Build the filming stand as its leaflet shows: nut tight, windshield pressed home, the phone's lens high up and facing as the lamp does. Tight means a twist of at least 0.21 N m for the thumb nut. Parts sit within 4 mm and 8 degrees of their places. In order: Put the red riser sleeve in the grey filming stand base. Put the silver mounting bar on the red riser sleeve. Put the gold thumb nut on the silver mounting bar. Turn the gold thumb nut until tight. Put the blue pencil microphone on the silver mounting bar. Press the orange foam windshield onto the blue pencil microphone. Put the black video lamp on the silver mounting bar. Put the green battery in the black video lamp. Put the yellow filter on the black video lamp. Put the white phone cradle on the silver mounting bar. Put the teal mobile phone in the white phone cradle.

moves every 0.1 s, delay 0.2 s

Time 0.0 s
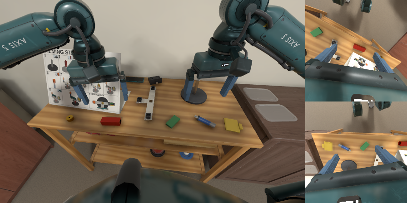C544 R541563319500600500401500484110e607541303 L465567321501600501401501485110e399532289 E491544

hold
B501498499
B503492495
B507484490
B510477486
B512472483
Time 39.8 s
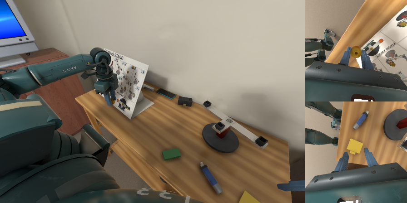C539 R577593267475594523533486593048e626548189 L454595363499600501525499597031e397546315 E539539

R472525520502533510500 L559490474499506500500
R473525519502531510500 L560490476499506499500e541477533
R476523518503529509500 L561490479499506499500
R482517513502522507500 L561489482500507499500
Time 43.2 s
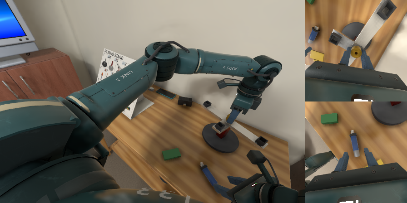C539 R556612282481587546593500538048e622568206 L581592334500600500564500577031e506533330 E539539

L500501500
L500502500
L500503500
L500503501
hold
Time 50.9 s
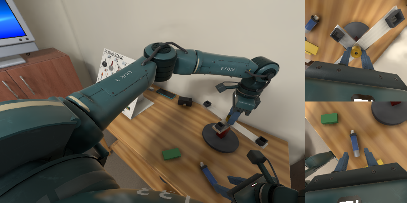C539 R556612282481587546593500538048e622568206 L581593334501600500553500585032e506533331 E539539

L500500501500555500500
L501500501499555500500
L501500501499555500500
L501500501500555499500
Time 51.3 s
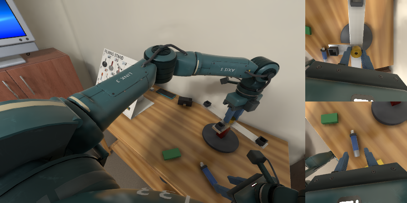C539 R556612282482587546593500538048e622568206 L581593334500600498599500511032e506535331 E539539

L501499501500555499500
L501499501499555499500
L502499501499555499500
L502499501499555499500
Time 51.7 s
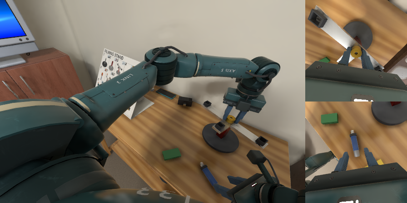C539 R556612282482587546593500538048e622568206 L581593334499600499577500436032e507536331 E539539

L502499501499556499500
L502499501499556499500
L502499500499555499500
L502499500499555499500
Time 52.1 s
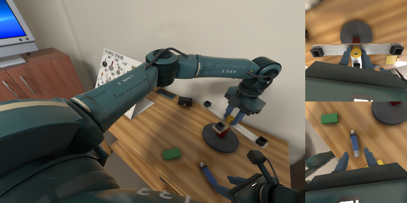C539 R556612282482587546593500538048e622568206 L581593334498600500507500400032e507537330 E539539

L502499500498555499500
L502499500498555499500
L502499500498555499500
L502499500498556499500
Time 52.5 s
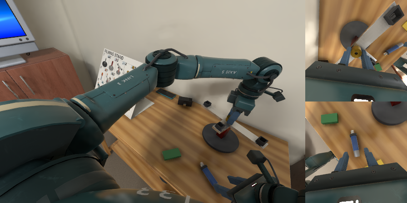C539 R556612282482587546593500538048e622568206 L581593334498600501441500419032e507538331 E539539

L502499499499556500500
L502499499499555500500
L501499499499555500500
L501499499499555500500
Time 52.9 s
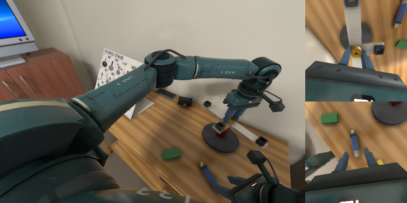C539 R556612282482587546593500538048e622568206 L581593334500600501400500497032e506539331 E539539

L501499499499555500500
L501499499499556499500
L501499499499556499500
L501499500499552500500
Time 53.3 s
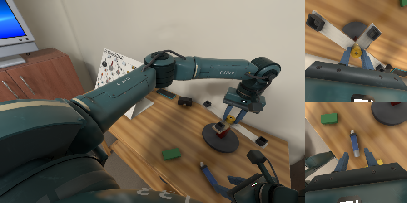C539 R556612282481587546593500538048e622568206 L581593334500600501422500562032e506539331 E539539

L501499500499533500500
hold
hold
hold
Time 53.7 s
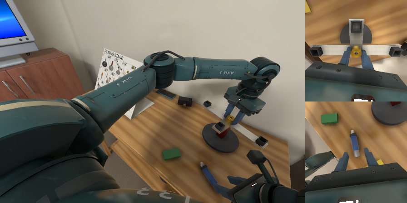C539 R556612282482587546593500538048e622568206 L581593334501600500471500596032e506540332 E539539

L501499500500500499514
L501499500500500499512
hold
L499500500
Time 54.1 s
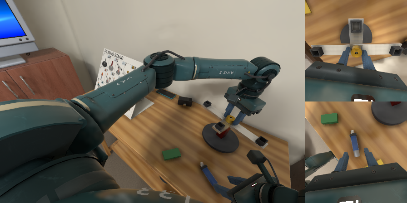C539 R556612282481587546593500538048e622568206 L581593334502600501471500596044e505540332 E539539

L499500500500487500500
L500500500500466501500e502495498
Re501496501 L500500500500451501500
L500499500500446500500
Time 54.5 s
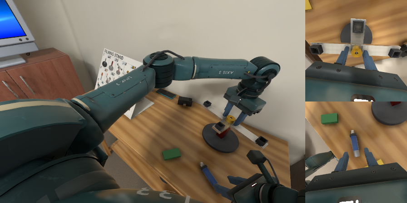C539 R556612282481587546593500538048e622568206 L581593334501600501451500587043e506539332 E539539

L500500500501445500500
L500500500501445500500
L500500500500445500500
L500500500500445500500
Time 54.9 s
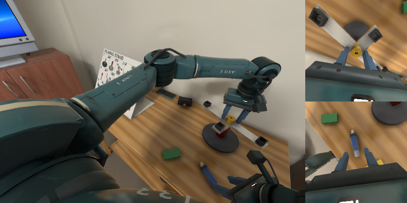C539 R556612282482587546593500538048e622567206 L581593334500600501406500535043e506538331 E539539

L500500500500445500500
L500500500501445500500
L500500500501445501500
L500500500500445501500
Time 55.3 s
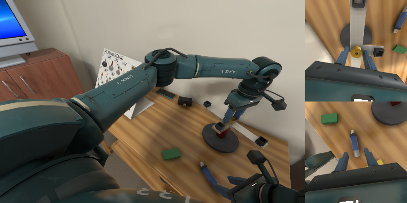C539 R556612282482587546593500538048e622567206 L581593334500600501414500448043e506537331 E539539

L500500500500445500500
L500500501501445500500
L500500500501445500500
L500500499501445500500
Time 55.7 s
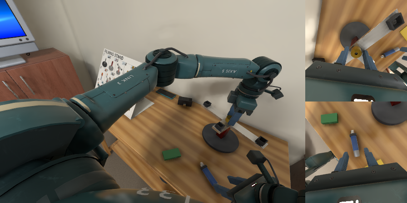C539 R556612282481587546593500538048e622567206 L581593334499600500468499405043e507537330 E539539

L500500500500445500500
L500499500500445500500
L500500500500445501500
L500500500501445501500
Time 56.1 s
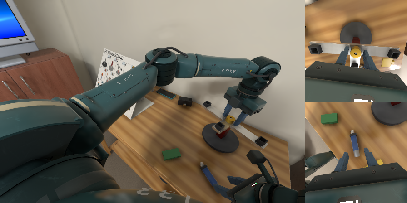C539 R556612282481587546593500538048e622567206 L581593334500600498555499416043e506536331 E539539

L500500500501445501500
L499500500501445500500
L499500500500445500500
L500500500500445500500
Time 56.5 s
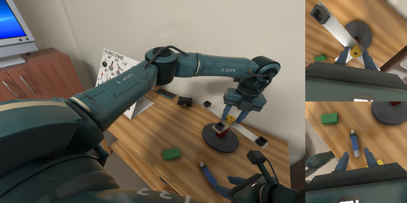C539 R556612282481587546593500538048e622567206 L581593334500600499598500481043e506536331 E539539

L501500500501445500500e500492499
L500500500501445501500
L500500500500445500500
L500500499500445500500
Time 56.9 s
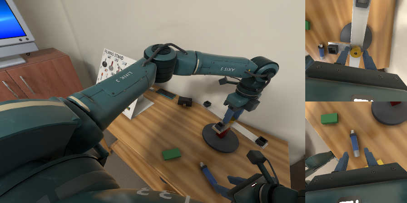C539 R556612282482587546593500538048e622567206 L581593334501600499587499549043e506534331 E539539

L500500500500457500460
L500500500500478500460
L500500500500494500462
hold
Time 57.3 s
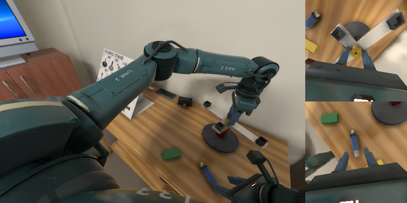C539 R556612282481587546593500538048e622567206 L581593334502600499536500593032e505532331 E539539

hold
hold
L500500500500512500500
L500500500500533500500
L500500500500549500500
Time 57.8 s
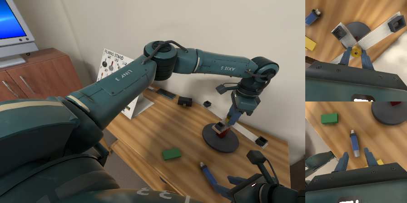C539 R556612282481587546593500538048e622567206 L581593334502600499535500594031e506532331 E539539

L500500500499554500500
L500500501499555500500
L501499501499556500500
L501499501500555500500
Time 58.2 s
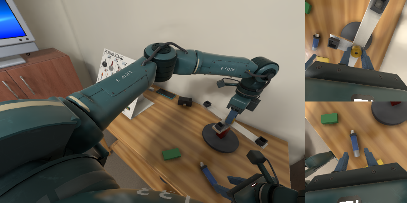C539 R556612282482587546593500538048e622567206 L581593334501600499588500548031e506534331 E539539

L501499501500555499500
L501499501499555499500
L501499501499555499500
L501499501500555499500
